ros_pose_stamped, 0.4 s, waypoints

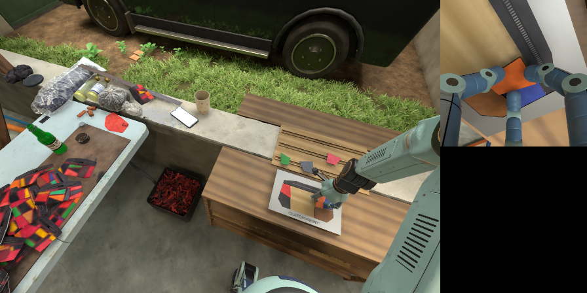R 417 -40 42, 1 0 -100, 54 -84 1, 26, tips 0 -20 146, 18 11 146, -19 11 147. Base. Camera 33 239 808, 49 22 -84, 42 -91 0
pose: {position: {x: 0.4174, y: -0.0400, z: 0.0424}, orientation: {x: 0.960, y: 0.279, z: 0.005, w: 0.003}}
gripper: {position: 0.0263}
thumb: {thumb_x: 0.0000, thumb_y: -0.0196, thumb_z: 0.1464}
index: {index_x: 0.0184, index_y: 0.0109, index_z: 0.1459}
middle: {middle_x: -0.0194, middle_y: 0.0114, middle_z: 0.1469}
base: {forward: 0.0000, left: 0.0000, turn_left: 0.000}

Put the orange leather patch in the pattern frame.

pose: {position: {x: 0.4174, y: -0.0400, z: 0.0384}, orientation: {x: 0.959, y: 0.284, z: 0.005, w: 0.003}}
gripper: {position: 0.0119}
thumb: {thumb_x: 0.0000, thumb_y: -0.0154, thumb_z: 0.1449}
index: {index_x: 0.0144, index_y: 0.0078, index_z: 0.1448}
middle: {middle_x: -0.0141, middle_y: 0.0078, middle_z: 0.1448}
base: {forward: 0.0000, left: -0.0003, turn_left: 0.000}
